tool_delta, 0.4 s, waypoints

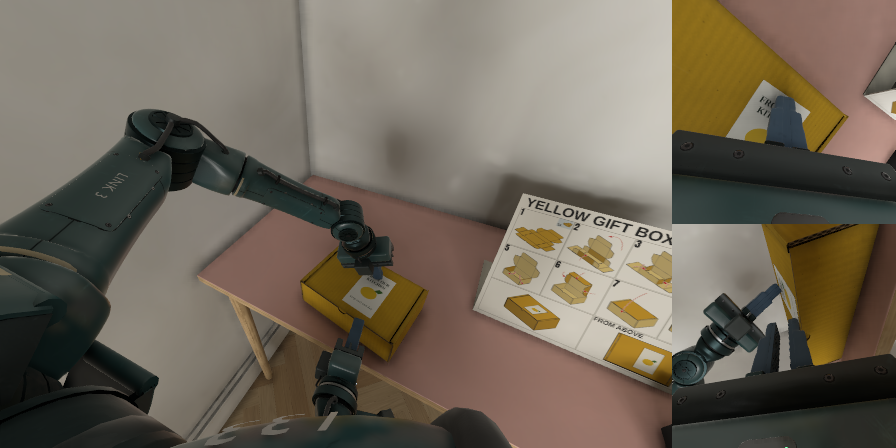R 41 509 274, 30 18 94, -11 98 -15, 12. L 99 519 418, 38 91 15, 91 -34 -23, 0. Base. Head 24 41. Camera 615, 0 65 76, 100 0 0

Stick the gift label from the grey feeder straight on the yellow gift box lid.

R500500500500500500500 L498500495500500500501 B500500500
